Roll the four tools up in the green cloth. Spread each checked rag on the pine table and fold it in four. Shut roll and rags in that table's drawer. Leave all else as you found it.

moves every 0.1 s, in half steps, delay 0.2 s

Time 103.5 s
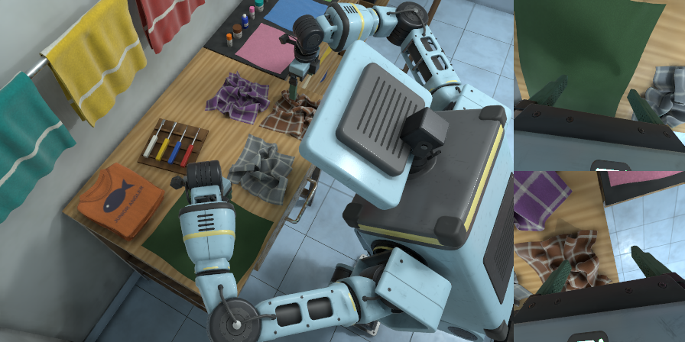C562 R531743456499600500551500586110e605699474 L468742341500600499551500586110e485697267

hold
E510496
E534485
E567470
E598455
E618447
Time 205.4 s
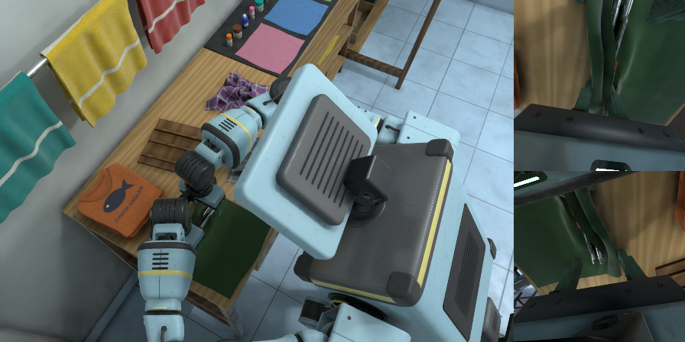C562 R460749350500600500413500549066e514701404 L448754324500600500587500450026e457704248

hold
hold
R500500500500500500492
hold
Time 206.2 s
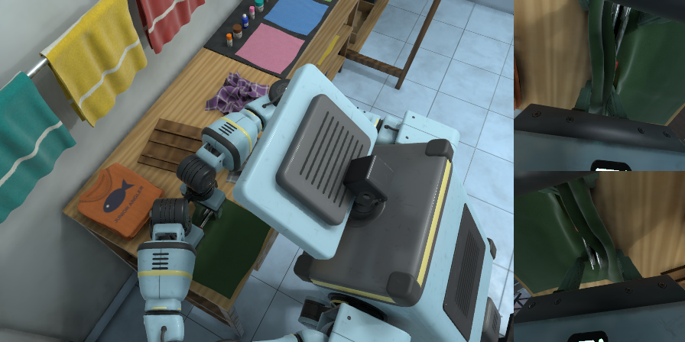C562 R461752349500600500413500549058e514702404 L448753324500600500587500450026e457704248

R502500499500500500491
R504500498
R505500498500500500492
hold
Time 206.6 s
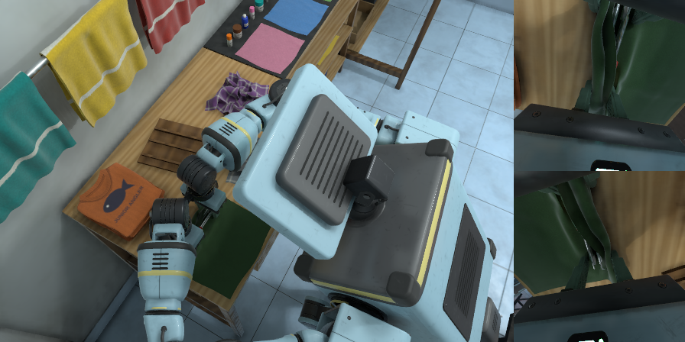C562 R461752349500600500413500549034e514702405 L448753324500600500587500450026e457704248

R504502498
R502502499500500500491
R502500499
hold
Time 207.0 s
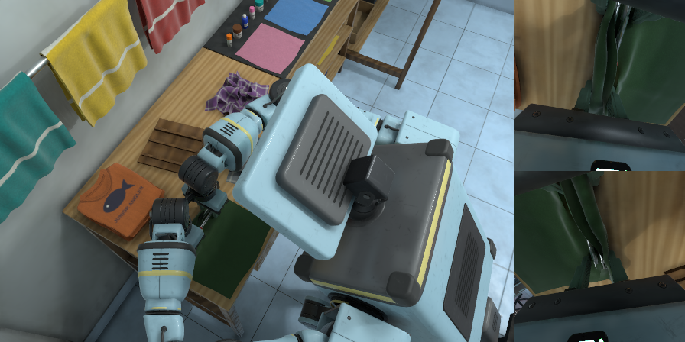C562 R462752349500600500413500550024e514702405 L448753324500600500587500450026e457704248

hold
hold
hold
hold
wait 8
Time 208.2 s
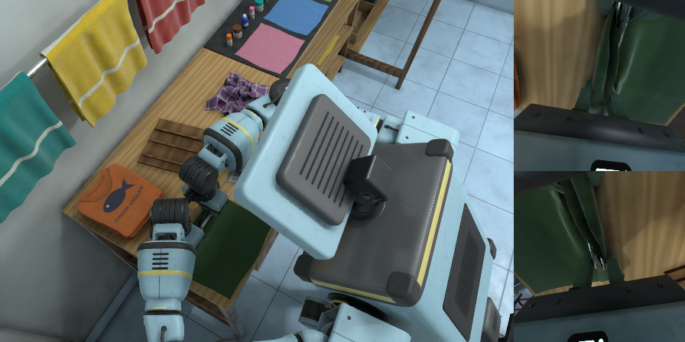C562 R462752349500600500413500550024e514702405 L448754324500600500587500450026e457704248

L500500500500498500500
hold
hold
hold
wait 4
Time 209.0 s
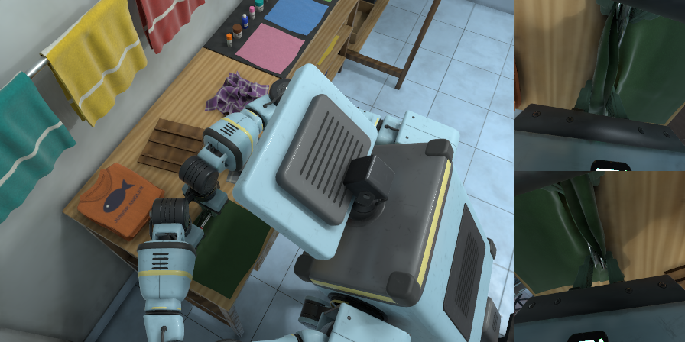C562 R462752349500600500413500550024e514702405 L448754324500600500587500450026e457704248

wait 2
R502500499500500500505 L500500500500500500510
R504500498500500500509 L502500499500500500509
R503498497 L504498498
R502496499 L504496498
R502488499e503486501 L504488498
R502478499 L502478499
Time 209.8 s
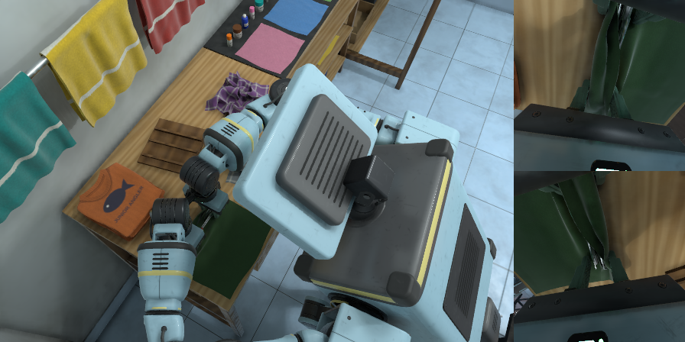C562 R462751348500600500413500550033e514702405 L449753324500600500587500450035e457704248

R502468499 L501468497
R503462501500500500503 L501462497
R503464501 L501464497
R503470501 L501472497
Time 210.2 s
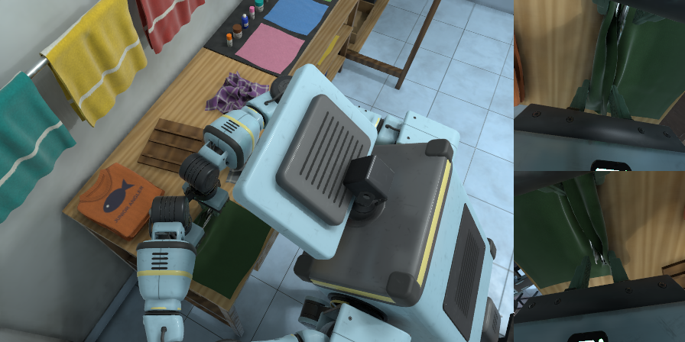C562 R463746348500600500413500550034e515698405 L449748324500600500587500450035e458701248

R508484499 L506484493
R517494495 L511492486
R528496490 L523496477
R539496485 L532496468
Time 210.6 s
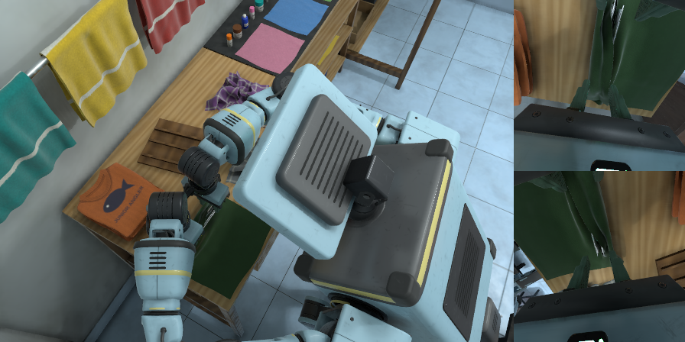C562 R465741348499600500413500550036e515696405 L451743322500600500587500450035e458699246

R548496481e507490510 L538496463e508494464
R553498476e507488510 L544498461e511492460
R557498475 L547500457500500500500
R557498477 L546500456
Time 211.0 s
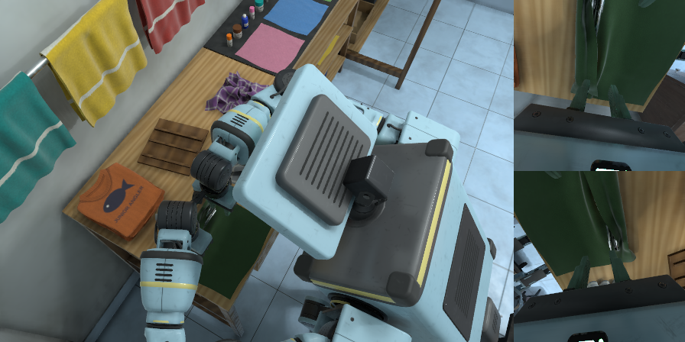C562 R475740344499600500413499550036e517694408 L459742314500600500587500450035e460699238

R554498478 L545498458
R552500479 L543498463
R544500480 L536500469
R537500484 L530502474
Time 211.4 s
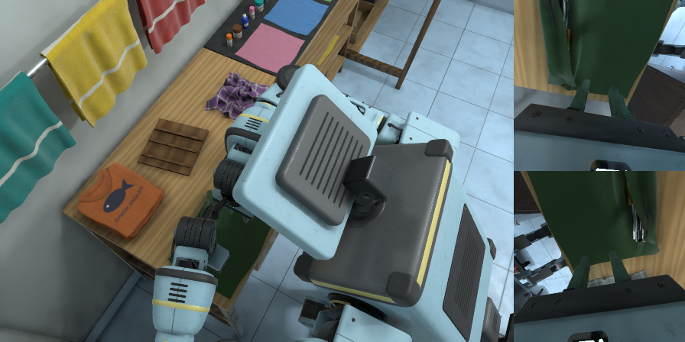C562 R487740339499600500413499550036e518694409 L469741305500600500587500451035e462699229

R529510487e499494498 L524510480
R522520490 L519520485
R515524493 L515526489
R511524495 L510524493
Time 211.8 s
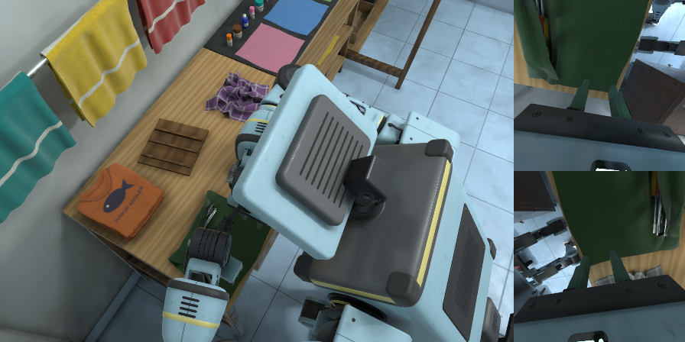C562 R493742336499600500413499550036e518693409 L474743301500600500587500450035e464700225

R507516497 L505514496
hold
hold
hold
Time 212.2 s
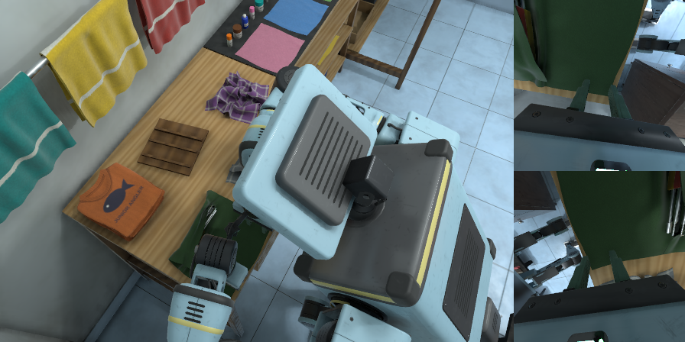C562 R496746335500600500413500550036e517695409 L476747299500600500587500451035e464702224

R498504501 L500504500e502492499
R500510500 L500510500e502494499
R500516500 L500516500e500506500
R500522500 L500522500
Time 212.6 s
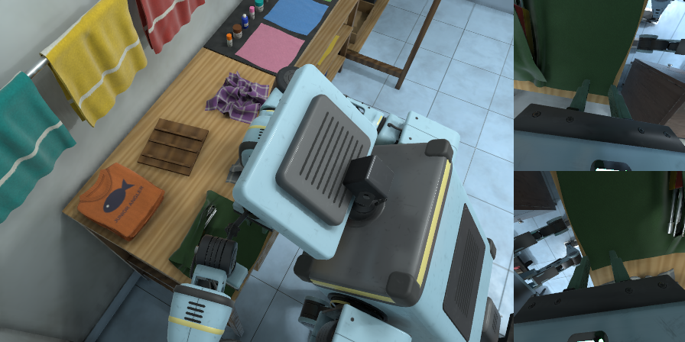C562 R495747335500600500413500550036e517696409 L476748299500600500587500451035e465701224

R502524499 L500524500
R502524499 L502524499
R502518499 L502518499
R500512500 L500512500
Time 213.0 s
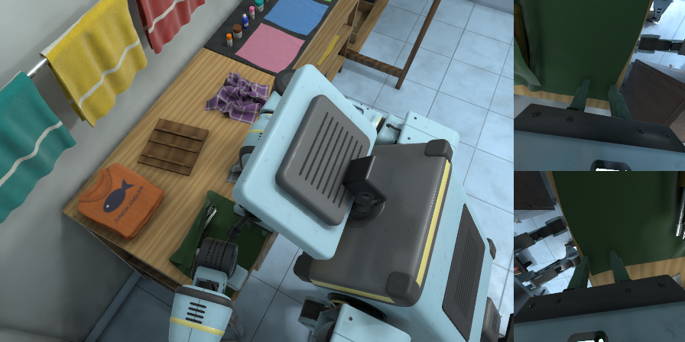C562 R496752335500600500413500550036e517698409 L476753299500600500587500450035e464704223

R500506500 L500506500
hold
hold
R498502501500500500495 L498504501500500500496
R496502502500500500490 L498504501500500500490
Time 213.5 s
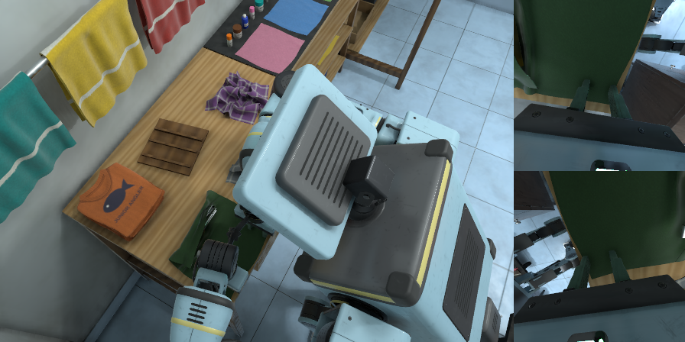C562 R496753335500600500413500550036e516699409 L476754299500600500587500451034e464705223

R497502503 L496504502
R495502504500500500494 L495504504500500500496
L495504504
R495502502500500500495 L495504502500500500494
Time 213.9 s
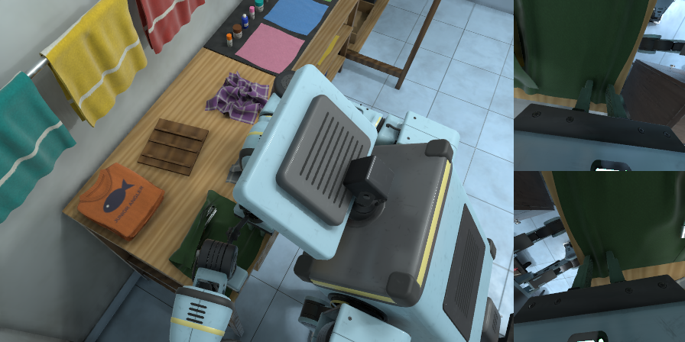C562 R495753335500600500413500550020e517700409 L475754300500600500587499451021e464705224

hold
R495502502500500500495 L495504502501500502495
L495504502
R495502502500500500497 L495504502500500500497
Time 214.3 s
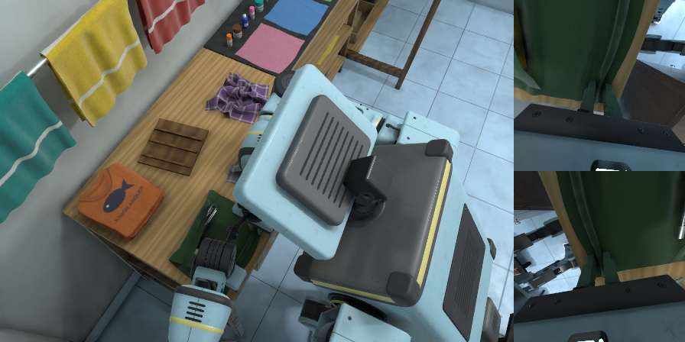C562 R494753336500600500413500550010e517700410 L475754300500600500587500450010e464705224

L495504502
R495504502 L495504502500500500495
hold
R497504503 L496504502
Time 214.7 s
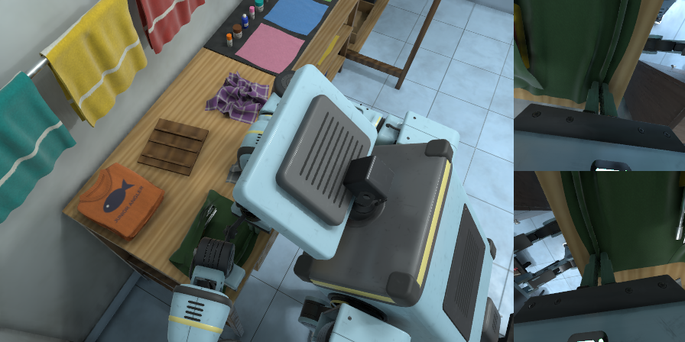C562 R493753336500600499413500550007e517700410 L474754301500600500587500450002e464705224

hold
R498504501
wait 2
R498498501 L496498502
R496490502 L495490502
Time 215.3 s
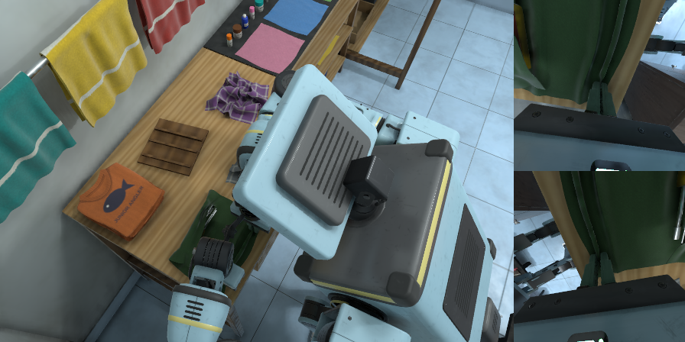C562 R493753336500600500413500550007e517700410 L474754301500600500587500450002e464705225

R495480502 L495480502
R495472502 L493472503
R495470502 L492470506
R492470506 L492470506
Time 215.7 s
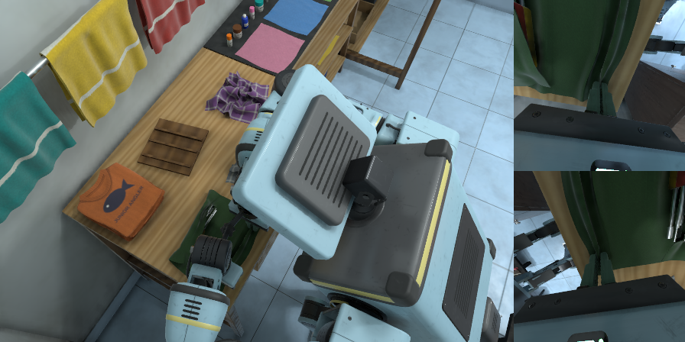C562 R492748337500600500413500550007e517698410 L472749301500600500587500451002e464703225

R490472507 L490472507
R490472507e504480498 L488472508
R486472508 L486472508
R484472509 L486472508
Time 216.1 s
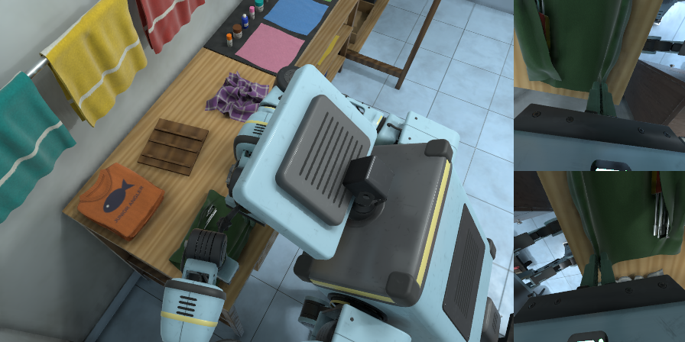C562 R490742338500600500413500549007e518695410 L470743303500600500587500450002e463701227

R483474510 L483474510
R481474511 L481474511
R478474514 L477474512e499482513
R472476517 L472474517
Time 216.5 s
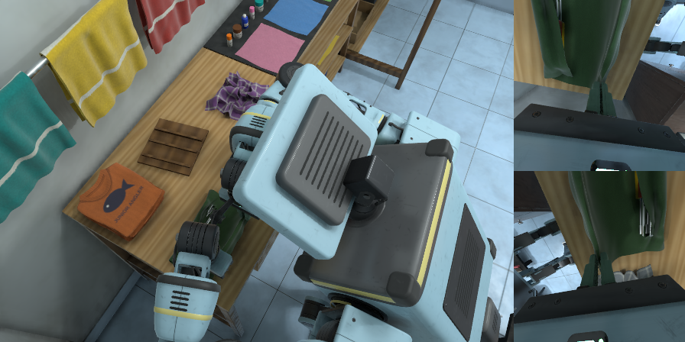C562 R486736341500600500413500549007e518692410 L466737305500600500587500450002e463698230

R469476518 L470476520
R469478518 L469478518
R473484514 L475482513
R483488510 L483488510
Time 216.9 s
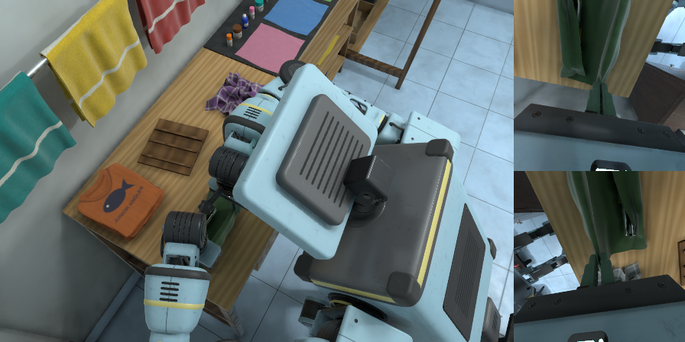C562 R479731345500600499413500550007e519690410 L459732309500600500587500450002e462695234

R491494504 L492494506
hold
hold
R500500500
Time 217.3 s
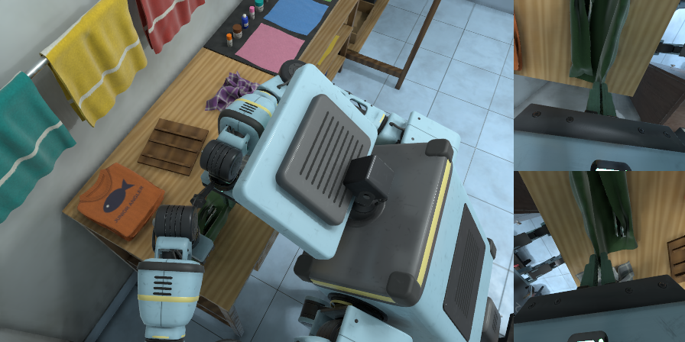C562 R477730346500600500413500549007e519690409 L458731310500600500587500450002e461695236

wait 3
R486496508 L486496508
R472492517 L471492517
R460490524e499490492 L457490526
R452492530 L448492530
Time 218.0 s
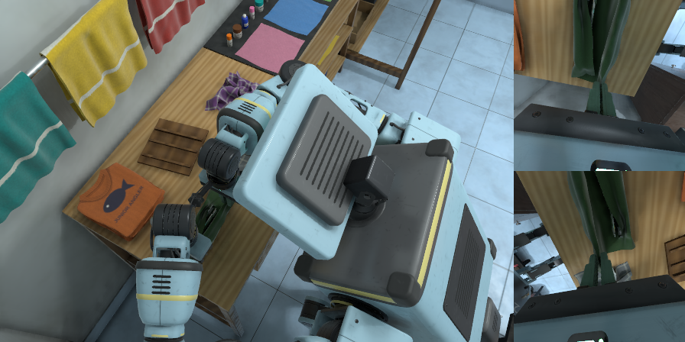C562 R473729348500600499413500549007e519690409 L453730313500600500587500450002e461694238

R450498531498500496500 L448498530498500496500e494492540
R453506527497500493500 L452506530496500495500
R456512524497500493500 L454512529495500494500
R459518525497500493500 L457516526495500494500e495500544
